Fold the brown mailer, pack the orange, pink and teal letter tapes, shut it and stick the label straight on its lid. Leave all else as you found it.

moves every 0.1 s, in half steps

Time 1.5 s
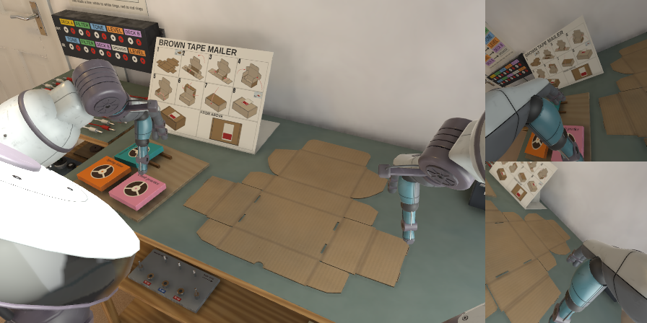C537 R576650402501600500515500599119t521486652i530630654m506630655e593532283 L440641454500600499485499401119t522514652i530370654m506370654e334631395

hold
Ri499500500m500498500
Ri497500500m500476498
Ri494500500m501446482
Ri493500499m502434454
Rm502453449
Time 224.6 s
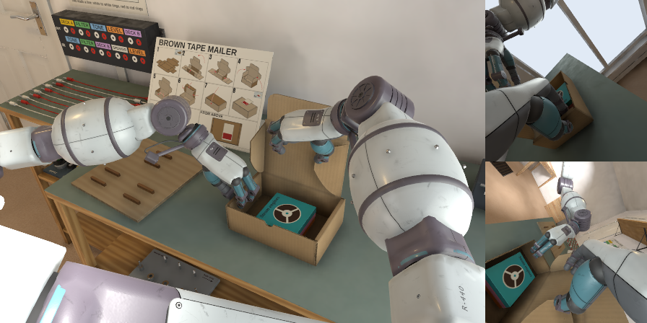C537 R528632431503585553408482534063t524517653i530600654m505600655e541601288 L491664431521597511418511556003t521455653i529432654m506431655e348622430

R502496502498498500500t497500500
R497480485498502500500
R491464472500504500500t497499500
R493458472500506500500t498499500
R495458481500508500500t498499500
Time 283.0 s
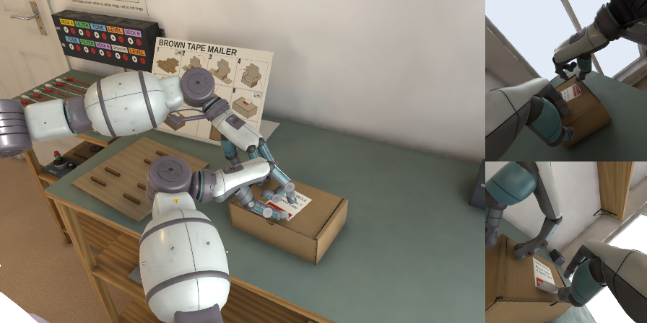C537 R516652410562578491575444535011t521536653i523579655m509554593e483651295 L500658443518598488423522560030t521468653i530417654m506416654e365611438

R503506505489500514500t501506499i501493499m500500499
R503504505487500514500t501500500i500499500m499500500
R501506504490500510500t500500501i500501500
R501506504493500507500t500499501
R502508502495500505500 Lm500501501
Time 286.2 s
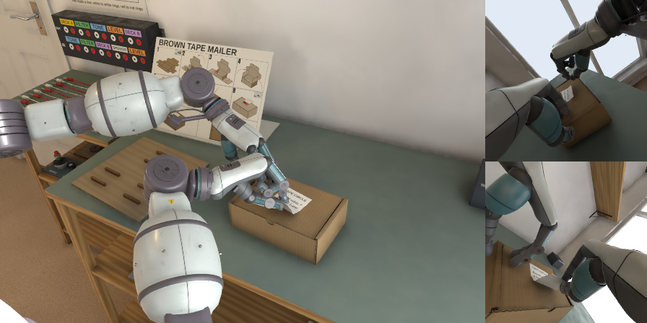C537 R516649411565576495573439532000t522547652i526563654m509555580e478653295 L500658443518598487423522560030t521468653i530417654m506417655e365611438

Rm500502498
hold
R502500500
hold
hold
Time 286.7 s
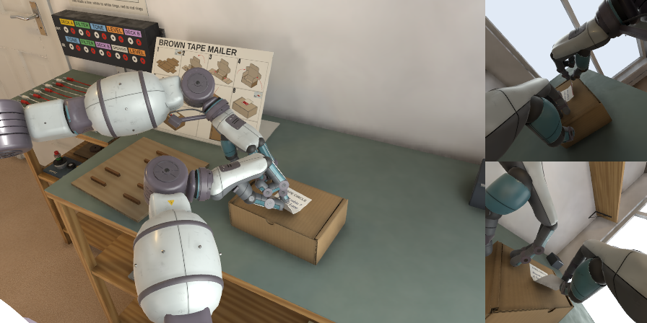C537 R516649411566575495572439532000t522546652i525563653m509556578e478653295 L500658443518598487423522560030t521468653i530417654m506417654e365611438

hold
R505490505505500495500
R510480510508500489500
R512474512510500488500e518492503
R514474513510500488500
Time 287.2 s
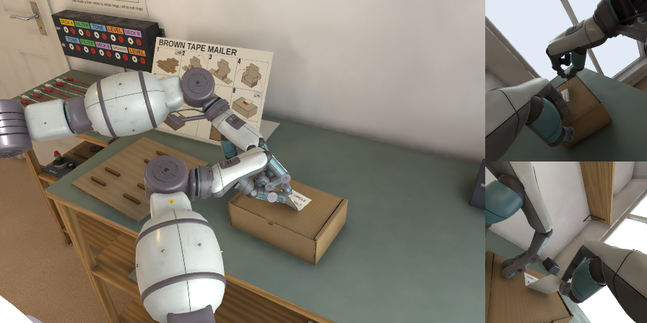C537 R518645413571570500568432528000t523545652i525563653m509556578e480652295 L500658443518598487423522560030t521468653i530417654m506417654e365611438

R514472513510500488500t500505499i500497499
R514472513510500488500i500498500
R516474513510500490500t500506499i501496499
R518472513510500490500t499505499
R516468513510500490500t499508497i501495498
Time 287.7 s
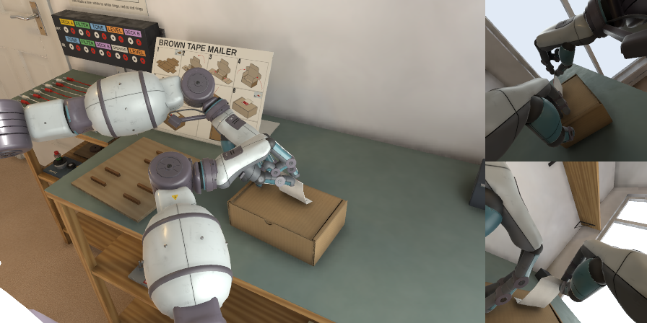C537 R522638417577563505561424521000t522546653i526562654m509556578e483651298 L500658443518598487423522560030t521468653i530417654m506417654e365611438

R514466513508500491500t499505498i500497499
R512468512505500493500t500505499e518490511
R512472512505498495500 L498508502m500499501
R508480510505494497500 L497488504499498504500
R505488507503492496500i501495499 L498464510499496504500
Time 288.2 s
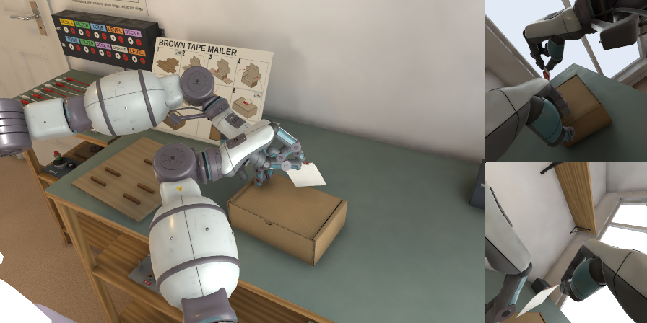C537 R525630420581558510556419518000t521547653i525563654m509556578e487649300 L499658443517598487422521559030t521468653i530417654m506416655e365610438

R501492506502492498500 L504442521502488502500
R499498504500490500500 L509436530502480502500m500501499
R498500502500490500500t501506498i501494498 L510444534502476502500
R498500502500490500500 L510454534502478502500e494472519
R499500504500488500500 L509468528502484502500
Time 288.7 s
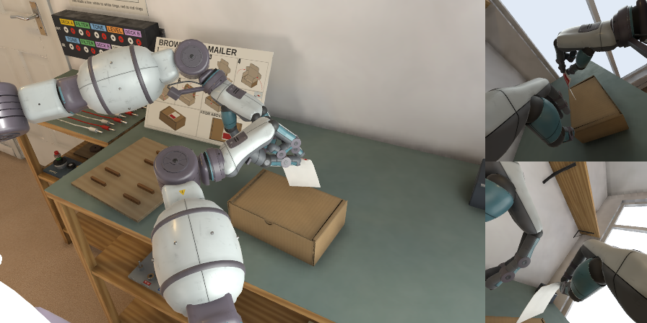C537 R525628421580557518554419522000t521546653i526562654m509556578e490648296 L502643451517598492413519546030t521468653i530417654m506417654e363603443

R499502504500490500500 L505482517500490502500
R500502502500494500500 L503492507500494500500
L501494504
L500498502500498500500
hold
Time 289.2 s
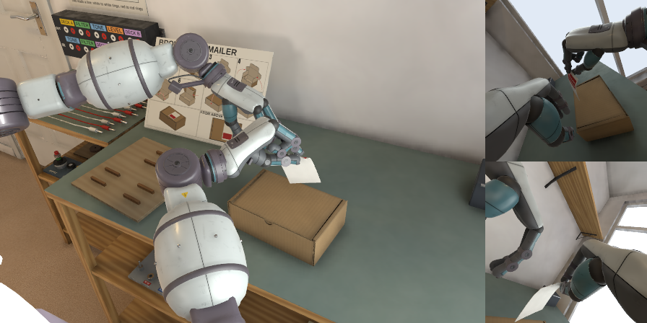C537 R525628422579557522552418525000t521546653i526562654m509556578e491647294 L502640454516598493410518541030t521468653i530417654m506417654e363601444

hold
hold
R502502502505502507500
R505504505510506512500
R505504507510506514500
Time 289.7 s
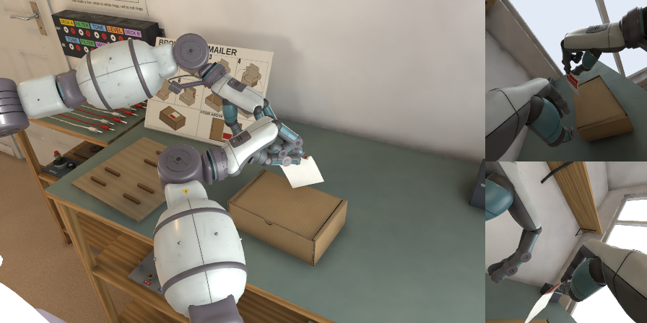C537 R525628423576561522558421519000t521546653i526562654m509556578e490648296 L502640454516598493410518541030t521468653i530417654m506417654e363601444

R503504509510506514500
R503502507510506514500e487504518
R503502507510506512500
R504500503507504507500
R502502502
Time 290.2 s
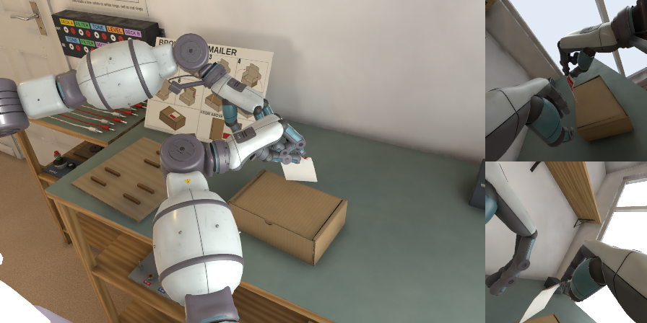C537 R526629425571566524566426511000t521546653i526562654m509556578e486649300 L502640454516598493410518541030t521468653i530417654m506417654e363601444

hold
hold
hold
R495498503
R491496506
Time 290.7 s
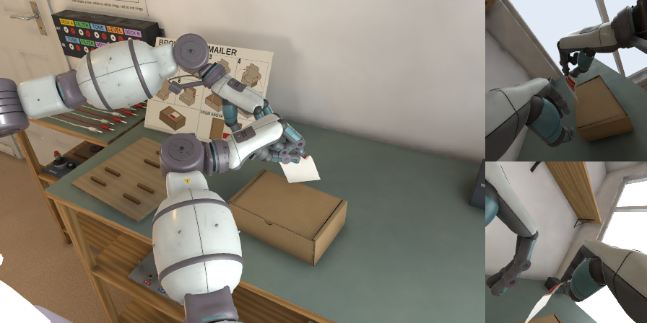C537 R525629425571566524566426511000t521546653i526562654m509556578e486649300 L502640454516598493410518541030t521468653i530417654m506417654e363602444

R489496506
R489498506
R489500506
R491502506
R493504505
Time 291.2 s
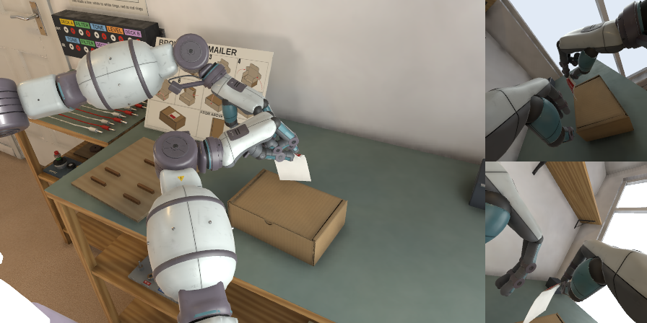C537 R523629427571566524566426511000t521546653i526562654m509556578e484650302 L502640454516598493410518541030t521468653i530417654m506417654e363602444

R498506502
R500508500
R500508500
R500508500t502507498i500495498
R500508500
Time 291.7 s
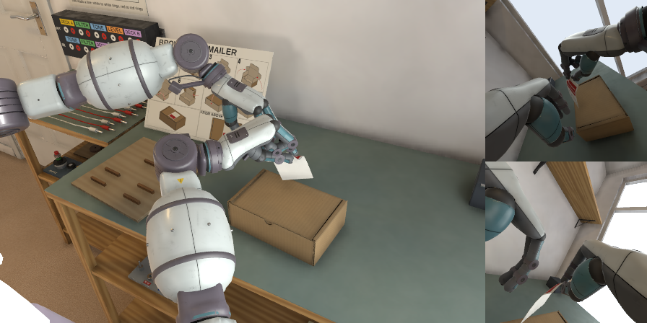C537 R522631427571566524566426511000t521546653i525562654m509556578e483650302 L502640454516598493410518541030t521468653i530417654m506417654e363602444

R500506500
hold
hold
R505504495
R510506490500498500500e513498486
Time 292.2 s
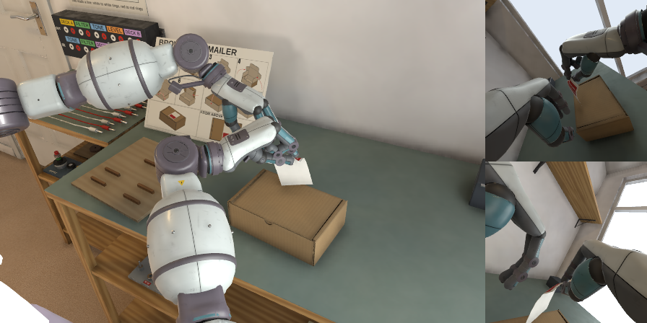C537 R523632426571566524566426511000t521546653i525563654m509556578e483650301 L502640454516598493410518541030t521468653i530417654m506417654e363601444

R506508487e516498480
R503508484498498498500e510498479
R493510482497498495500
R485512481497496495500 L500500500
R483514481497498495500
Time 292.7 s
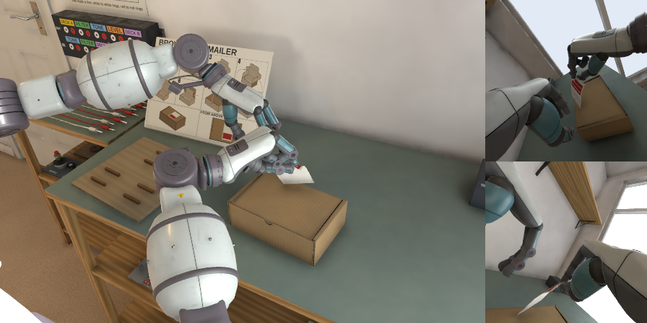C537 R522634422572565525563424514000t521546653i525563654m509556578e485650295 L502640454516598493410518541030t521468653i530417654m506417654e363602444

R485512481497498495500
R487514481496498497500
R487516481496498497500
R487516483
R488516486498500498500
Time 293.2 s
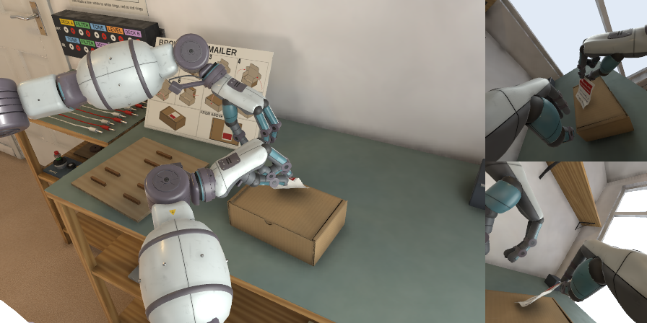C537 R518638417573563524561423517000t521546653i525563654m509556578e484651289 L502640454516598493410518541030t521468653i530417654m506417654e363602444

R490514488498498498500
R492514488e505498483
R496510491
hold
hold
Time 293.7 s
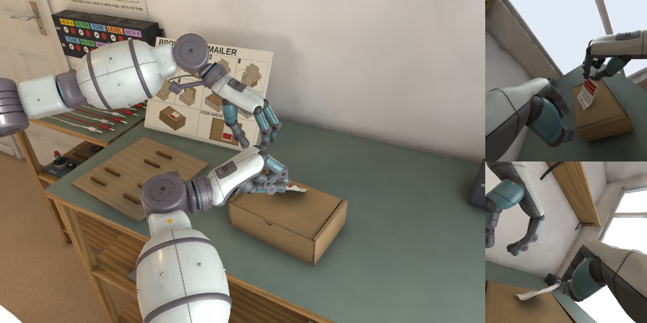C537 R517640415574563525560422518000t521546653i525563654m509556578e484651286 L502640454516598493410518541030t521468653i530417654m506417654e363601444

hold
hold
hold
R504490509
R509480516502502500500
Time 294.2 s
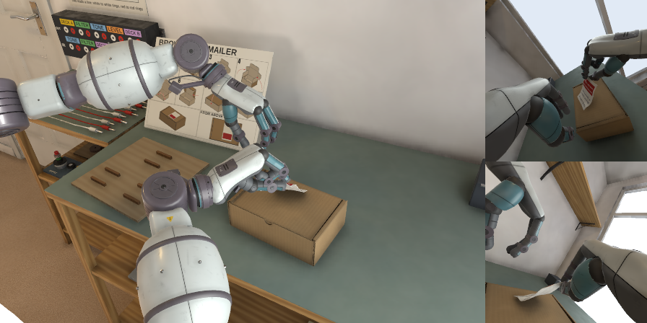C537 R517640416574563524560422518000t521546653i525563654m509556578e484651287 L502640454516598493410518541030t521468653i530417654m506417654e363602444

R511474520
R511476520
R511476520
R511478520
R510480522
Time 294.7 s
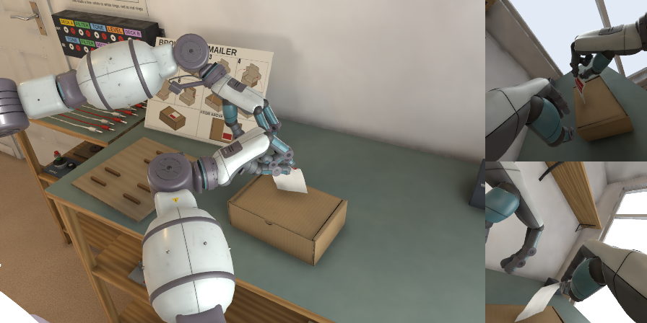C537 R520633422574563524560422517000t521546653i525563654m509556578e485650294 L502640454516598493410518541030t521468653i530417654m506417654e363601444

R510480522e509494526
R509482520e510494524
R509484518e508494522
R507486516
R505488515
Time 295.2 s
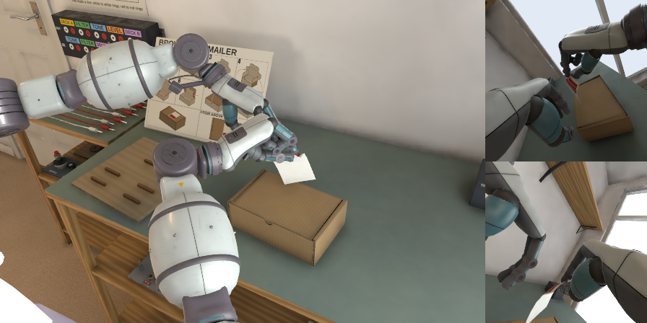C537 R523628427574563524561422517000t521546653i525563654m509556578e487649300 L502640454516598493410518541030t521468653i530417654m506417654e363602444

R504494511
R503498507
R502502502
R500502502
R500504500
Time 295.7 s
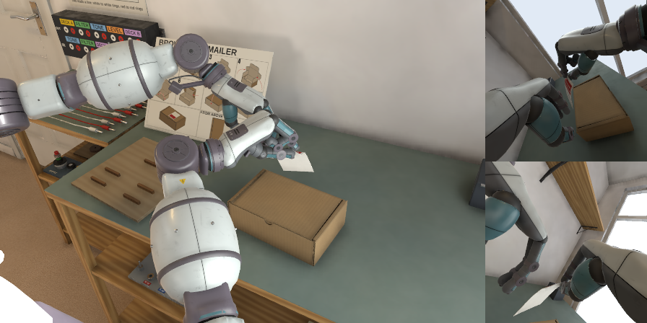C537 R523628428574563524561422517000t521546653i525563654m509556578e487649301 L502640454516598493410518541030t521468653i530417654m506417654e363602444

R500504500
hold
hold
hold
R498502500500506502500
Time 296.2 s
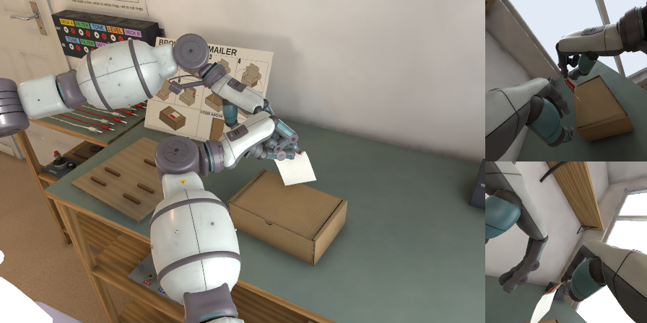C537 R523629428574563524561422517000t521546653i525563654m509556578e487649301 L502640454516598493410518541030t521468653i530417654m506417654e363602444

R498504500500514502500
R496506499500516500500t503508498
R496506499498514500500t503507498i501495499
R496508497498512500500t502507498
R496508497500510500500
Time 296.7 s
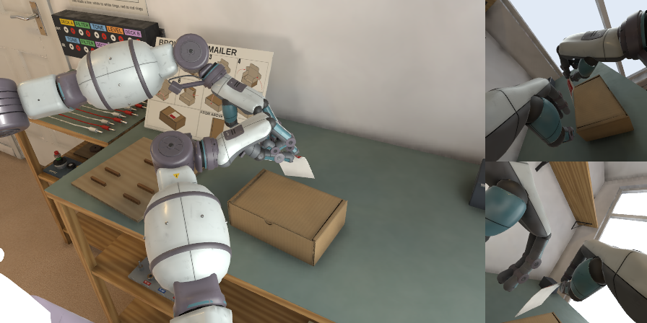C537 R522630427576564514563423510000t522547653i526563655m509556578e481650307 L502640454516598493410518541030t521468653i530417654m506417654e363602444

R496512497
R497514495
R494514491e502500488
R490512486e502502486
R491508484
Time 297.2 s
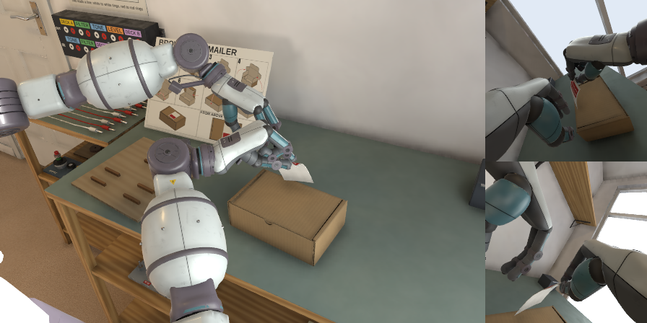C537 R521633425576563513563423509000t522547653i526563655m509556578e480650306 L502640454516598493410518541030t521468653i530417654m506417654e363601444

R488510486
R490504488
R492506488
R492508488
R492508488
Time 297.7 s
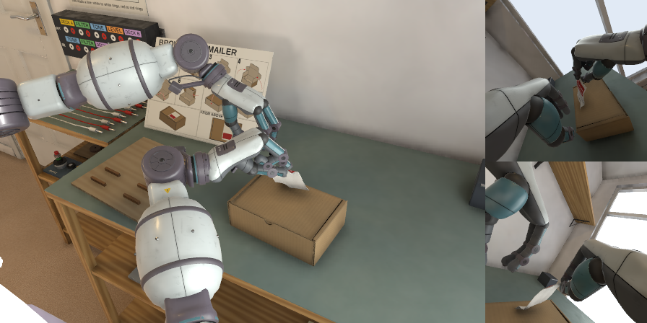C537 R518636421576563513563423509000t522547653i526563655m509556578e479652302 L502640454516598493410518541030t521468653i530417654m506417654e363602444

hold
hold
hold
hold
R493508493
